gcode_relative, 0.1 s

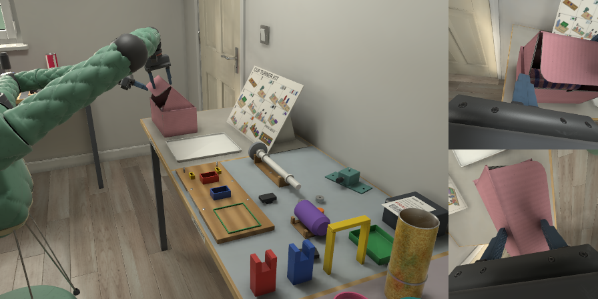R 734 385 217, 16 0 -99, -99 1 -16, 65. L 684 535 167, 87 -10 -47, -11 -99 -1, 0. Base. Camera 399 -1324 643, 32 86 -40, 94 -35 -2

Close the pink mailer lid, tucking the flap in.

T1 G91 G1 X0.0 Y0.0 Z0.0 A0.0 B0.0 C0.0 S64.9
T2 G91 G1 X3.2 Y7.5 Z4.3 A0.7 B1.6 C-3.5 S0.0
